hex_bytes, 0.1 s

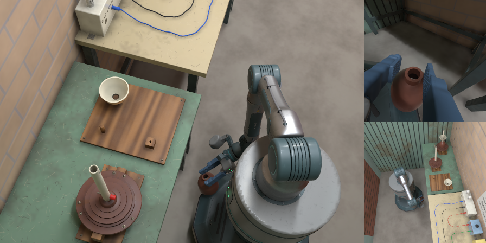R 148 1773 608, -76 55 -34, -26 22 94, 49. Camera 2063, 3 90 44, 100 -3 0

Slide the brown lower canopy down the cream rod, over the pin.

7FD7FB8158008008008A4
